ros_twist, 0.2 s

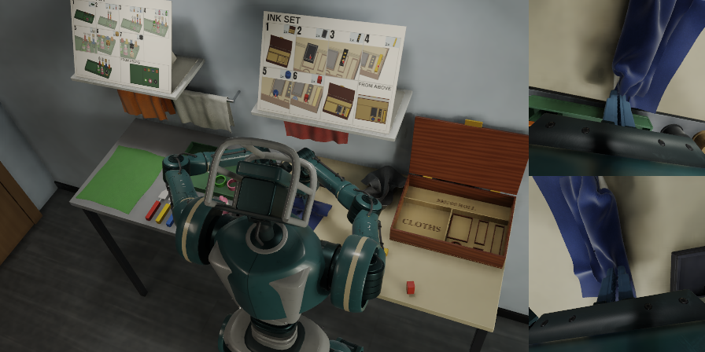R 474 102 31, -5 1 -100, 100 -6 -5, 7. L 482 255 17, 0 0 -100, -100 0 0, 2. Base. Camera -568 -419 1512, 56 36 -75, 39 -91 -15

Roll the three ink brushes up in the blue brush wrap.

right_twist: {linear: {x: 0.000, y: 0.000, z: 0.000}, angular: {x: 0.00, y: 0.00, z: 0.00}}
right_gripper: {position: 0.005}
left_twist: {linear: {x: 0.000, y: 0.000, z: 0.000}, angular: {x: 0.00, y: 0.00, z: 0.00}}
left_gripper: {position: 0.004}
cmd_vel: {linear: {x: 0.000, y: 0.000}, angular: {z: 0.00}}
